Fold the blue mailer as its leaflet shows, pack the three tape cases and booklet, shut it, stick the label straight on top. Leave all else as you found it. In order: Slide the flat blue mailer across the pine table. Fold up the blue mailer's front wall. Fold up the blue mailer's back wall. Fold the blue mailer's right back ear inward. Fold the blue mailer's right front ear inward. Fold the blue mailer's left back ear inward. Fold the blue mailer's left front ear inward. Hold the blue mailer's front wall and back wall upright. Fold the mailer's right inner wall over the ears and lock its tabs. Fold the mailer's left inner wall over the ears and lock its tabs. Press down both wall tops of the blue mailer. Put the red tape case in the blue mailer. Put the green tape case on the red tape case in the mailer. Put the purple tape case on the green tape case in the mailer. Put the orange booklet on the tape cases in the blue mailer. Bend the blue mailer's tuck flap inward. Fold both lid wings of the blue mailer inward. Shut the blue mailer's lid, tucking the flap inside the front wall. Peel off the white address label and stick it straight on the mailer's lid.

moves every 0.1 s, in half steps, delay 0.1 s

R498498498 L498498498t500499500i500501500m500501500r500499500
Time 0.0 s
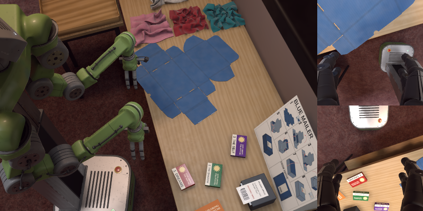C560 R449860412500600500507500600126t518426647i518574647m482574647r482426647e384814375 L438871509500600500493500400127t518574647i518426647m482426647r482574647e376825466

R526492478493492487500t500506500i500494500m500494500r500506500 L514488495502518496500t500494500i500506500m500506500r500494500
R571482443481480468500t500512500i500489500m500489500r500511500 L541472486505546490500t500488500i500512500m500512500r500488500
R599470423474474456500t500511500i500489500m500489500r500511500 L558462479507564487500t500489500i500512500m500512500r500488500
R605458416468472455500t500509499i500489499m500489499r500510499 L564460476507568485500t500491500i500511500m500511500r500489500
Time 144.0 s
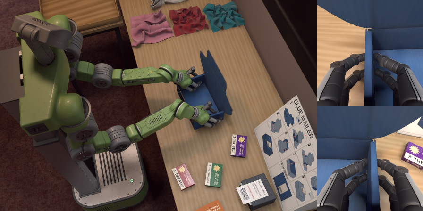C560 R537902458569571515532488406004t519491646i518511646m482508646r482488645e424863417 L516903514560576527530510405009t519513646i518488644m482492643r482517644e402860502

L510488497500498498500t500511500i500491502m500488502r500509502
L504492500498498500500i500491501m500488502r500508502
L496476496491498509500i500493501m500491502
L489452493484500518500r500501501
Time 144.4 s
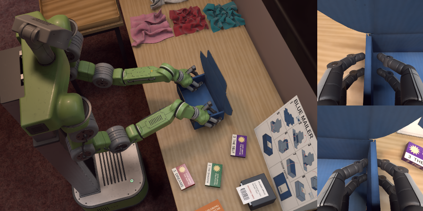C560 R537902458569571515533488406004t519491646i518511646m482508646r482488645e424863417 L516900513558577526532508406028t519524646i518480646m482480645r482525646e404857501

L486436495482500524500m500497501r500499501
L484430495482498528500r500498501
R497556494 L482420496483498532500i500499500e551442507
Re477528488 L482420498485500533500r500499500e555442509
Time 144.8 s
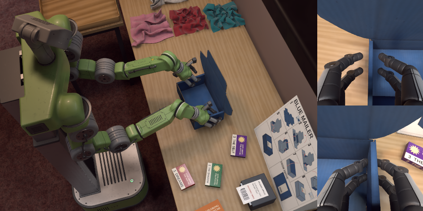C560 R537902458569571515533488406004t519491646i518511646m482508646r482488645e424863417 L512887512547587518532502405032t519524646i518477646m482477646r482525647e409850502

L492448499490502523500e539460507
hold
hold
hold
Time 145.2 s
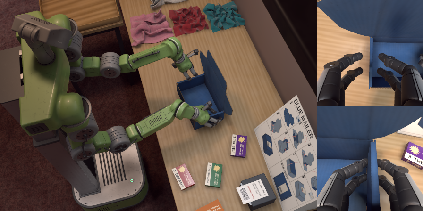C560 R537902458569571515533488406004t519491646i518511646m482508646r482488645e424864417 L509876512533594511532500405032t519524646i518476646m482476646r482524647e416842504

hold
hold
L506506499
L510510499
hold
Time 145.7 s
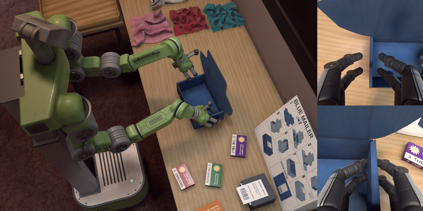C560 R537902458569571515533488406004t519491646i518511646m482508646r482488645e424864417 L509877512533594511532500405032t519524646i518476646m482476646r482524647e416842504

hold
hold
R497546494503500494500t500509496i500486494m500487494r500511496 L473500533507524507500t500505500i500494500m500494500r500505500e481510512
R499538494504500498500t500502499i500497499m500498499r500502499 L441498564513550515500t500506500r500506500
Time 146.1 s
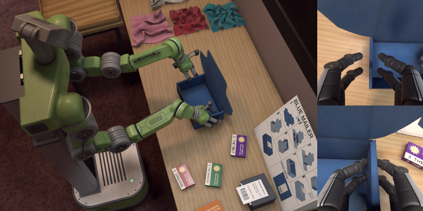C560 R537902458569571515532488406004t519491646i518511646m482508646r482488645e424863417 L507877514532594510525502403034t519525646i518475646m482475647r482525647e415843505

R500528496504500500500t500499500i500501500m500501500r500499500 L427498577514560517500
R500518498502500504500t500499500i500501500m500501500r500499500 L427498577513562515500m500497500
R502506498502500504500t500498500i500502500m500501500r500498500 L425496577513562515500
R504496498502500504500t500498500i500502500m500502500r500498500 L424496575511562515500
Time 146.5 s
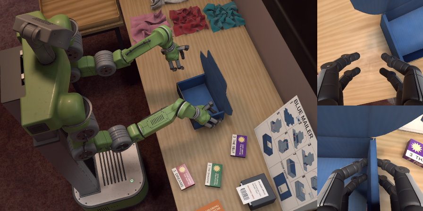C560 R536903458565575515533490406008t519489646i518513646m482510646r482486645e426863418 L491876531526596507479513403044t519530646i518471646m482470647r482530647e406845510

R504494498t500491500i500507500m500510500r500492501 L422494575511564515500
R498488498502500500500t499484500i500512500m500517500r500486501 L424494571509560513500
R486462495503502514500t499481500i500517500m500519500r500481501 L450496545507536509500
R477430492503502530500t500482500i500519500m500519500r500479501
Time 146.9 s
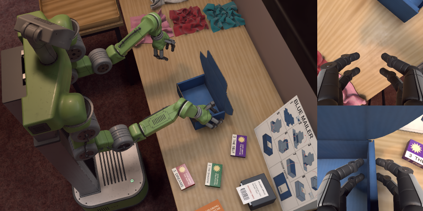C560 R536901457562577515533492406028t519477646i518521646m482521647r482476646e426862418 L478875544521598504444515419044t519530646i518470646m482470647r482530647e401845512

R475410486498502540500t500484500i500519500m500518500r500479500 L496500500
R470406481492498543500t500483500i500519500m500519500r500480500 L500500498500502502500
R455418464483480536500t500483500i500519500m500519500r500481500
R437440447474460526500t500484500i500517500m500517500r500483500 L498500500500500500500
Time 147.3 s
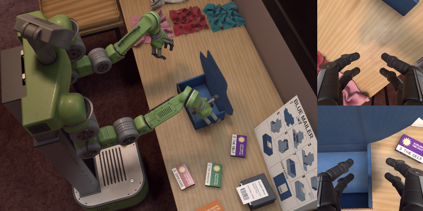C560 R528881453537592513539497408079t518452647i518547647m482547647r482449647e435846419 L477875545519598504441515420044t519530646i518470646m482470647r482530647e400844513

R421464431471444517500r500490500
R414480419471432513500r500497500
R412490418473426510500r500502500
R417494423477430510500e473498486 Le512530505
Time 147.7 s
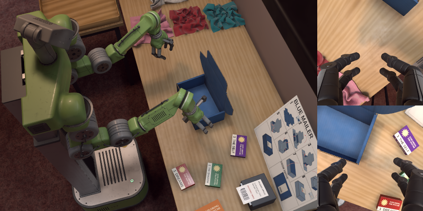C560 R510876437524597507577485438099t518442647i518558647m482557647r482440647e426844414 L477875545519598504442515420044t519530646i518470646m482470647r482530647e400844513

R447496451485456507500
R482500484492484505500
hold
Re518532504
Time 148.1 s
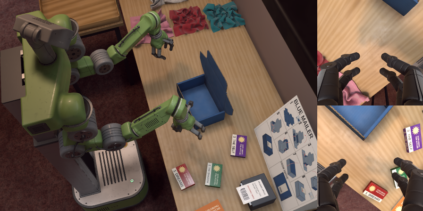C560 R504875431520598505588484455099t518442647i518558647m482557647r482441647e422846412 L477875545519598505442515420044t519530646i518470646m482470647r482530647e402848514

hold
Re514534503
R496498496 L496498498
R494498497 L494496499
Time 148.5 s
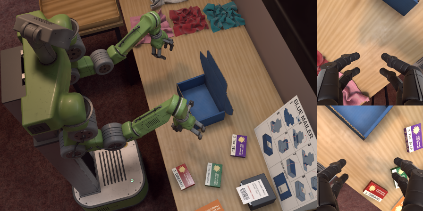C560 R503875431519598505588485455099t518442647i518558647m482557647r482441647e423845412 L477875545519598505442515420044t519530646i518470646m482470647r482530647e402848514

R494498497 L492496499
hold
R496498498 L496498500
hold
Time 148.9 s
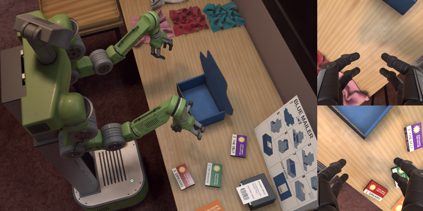C560 R503875430519598504588485455099t518442647i518558647m482557647r482441647e422845412 L476875545519598505442515420044t519530646i518470646m482470647r482530647e401848513

hold
R500498500 L500498498
R500486500e504494500 L498488498e502488500
R498470500e502478500 L498470498e500474500
R498456498e502462500 L498456500e502460502
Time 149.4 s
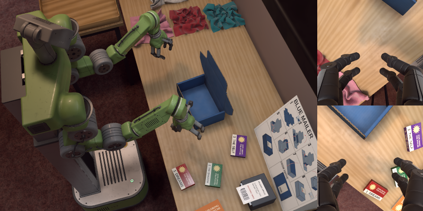C560 R503874430519598505588485455099t518442647i518558647m482557647r482441647e422845412 L476874545519598505442515420044t519530646i518470646m482470647r482530647e401847513

R496452498e502456500 L498450500e502454502
R498452498e502456500 L498450498e502454500
R498460500e500458500 L498460498e500458500
R498474500e498468498 L498474500e498470500
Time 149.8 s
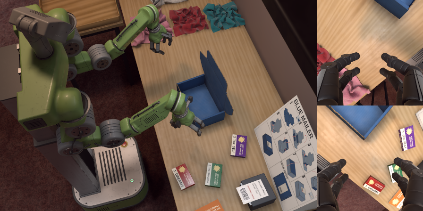C560 R503864430519598504588485455099t518442647i518558647m482557647r482441647e423836412 L476863545519598505442515420044t519530646i518470646m482470647r482530647e401837514

L498490500
hold
R500498498
hold
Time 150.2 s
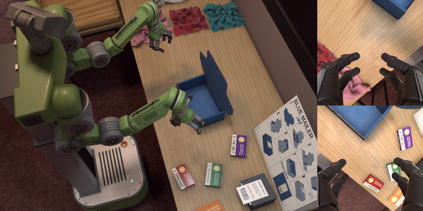C560 R503861430519598504588485455099t518442647i518558647m482557647r482441647e422832412 L476860545519598504442515420044t519530646i518470646m482470647r482530647e401833513

hold
B501498501
B504488505
B510474510
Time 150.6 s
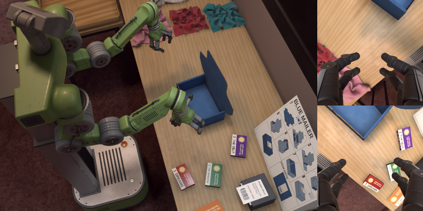C560 R503860430519598504588485455099t518442647i518558647m482557647r482441647e423832412 L476860545519598504442515420044t519530646i518470646m482470647r482530647e401833513

R503502492502500500500 B515460515
B518452519
B520449520
B519452519
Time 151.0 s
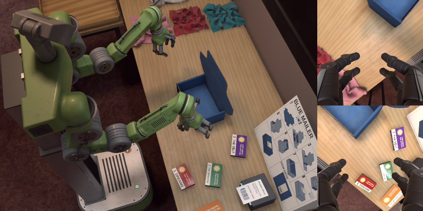C560 R513860422519598506590485459099t518442647i518558647m482557647r482441647e434832400 L481860536519598505445515418044t519530646i518470646m482470647r482530647e408833501

B515460516
B510473511
B505488505
hold
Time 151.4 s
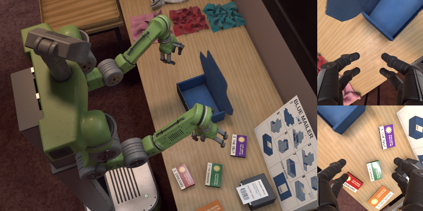C560 R526861413519598507592485463099t518442647i518558647m482557647r482441647e446832388 L489860524518598507449515415044t519530646i518470646m482470647r482530647e416833487

hold
R496498502
hold
hold
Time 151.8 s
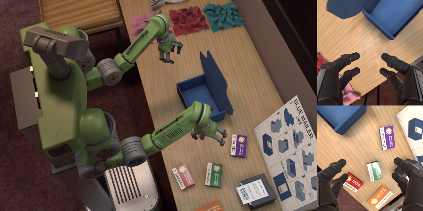C560 R525860414519598506592484463099t518442647i518558647m482557647r482441647e447832388 L487860526519598506450515415044t519530646i518470646m482470647r482530647e416833487

hold
hold
hold
hold
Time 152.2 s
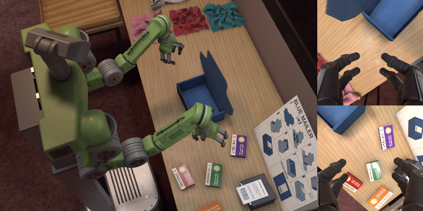C560 R526861413519598507592485463099t518442647i518558647m482557647r482441647e447832388 L488860525519598506449515415044t519530646i518470646m482470647r482530647e416833487

R468524475490480501500 L488528525498500502500t500503500i500497500m500497500r500503500
R437552449480460502500e473516490 L481556552499498506500t500508500i500491500m500492500r500509500e504534520
R424564441478452504500 L476566562499498506500t500512500i500487500m500488500r500513500
R422562441478450502500 L475560558498498504500
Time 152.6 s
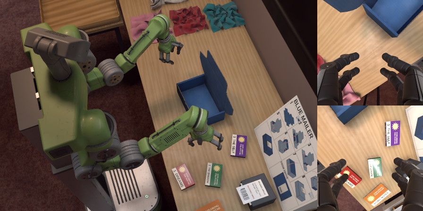C560 R517868407517599501597484483099t518442647i518558647m482557647r482441647e436838384 L485868532516599505450513414054t519535646i518466646m482466647r482535647e417838490

R422562441478450506500 L483536536r500506500
R424564441479452508500 L493512511m500497500
R424564439479452510500
R429560442479454510500
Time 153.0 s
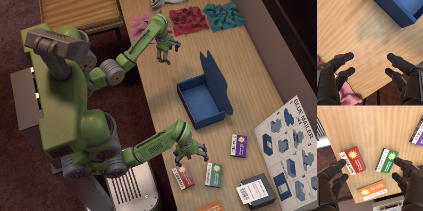C560 R503879396515599493598486517099t518442647i518558647m482557647r482441647e423844380 L483875539514599504450511414069t519543646i518458646m482458647r482543647e417841492

R457536466487472507500
R485512487
hold
hold
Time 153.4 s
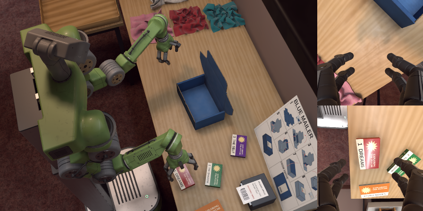C560 R493888388513598486592493539099t518442647i518558647m482557647r482441647e414848378 L483875539514599505450511414070t519543646i518457646m482457647r482543647e417841492

R498500500
hold
R498522498498500504500t500506500i500495500m500495500r500505500
R502560496497500510500t500512500i500489500m500490500r500511500
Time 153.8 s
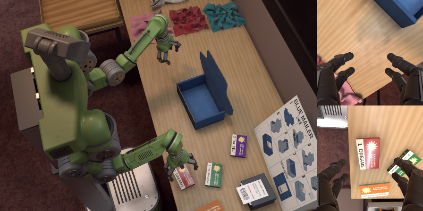C560 R493888388513598486592494539099t518442647i518558647m482557647r482441647e413848378 L483875539514599505450511414070t519543646i518457646m482457647r482543647e417841492

R504574496495500510500t500512500i500488500m500489500r500511500
R502560498i500488500m500489500r500511500
R500542498t500504500i500488500m500489500r500512500
R498532498t500503500i500488500m500488500r500512500
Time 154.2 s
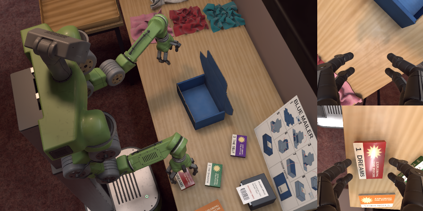C560 R493901387506598483592501539075t518454647i518546647m482546647r482453647e416852378 L483875539514599505450511414070t519543646i518457646m482457647r482543647e417841492

R498520498t500505500i500489500m500488500r500512500
R498510500t500507500i500502500m500500499r500499500
Rt500501500i500494499m500493499r500508499
Rt500508499i500481496m500481496r500521496
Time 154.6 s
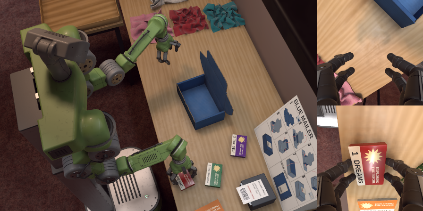C560 R493905387507598483592500539066t518457647i518539647m482539647r482459647e415853378 L483875539514599505450512414070t519543646i518457646m482457647r482543647e417841492

Rt500516498i500468492m500468493r500533493
Rt500519498i500468492m500467492r500535492
Rt500518497m500469492r500535491
Ri500470492r500534492
hold
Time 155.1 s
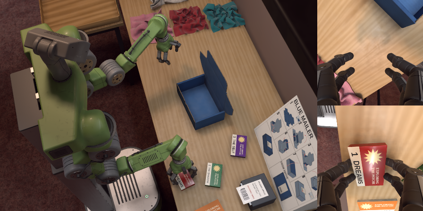C560 R494905387507598483592500539063t518458646i518537646m482538646r482459646e415853378 L483875539514599505450511414070t519543646i518457646m482457647r482543647e417841492

hold
R496484498
R496452498502500498500
R498426498504498496500r500535491
R498418498504500496500
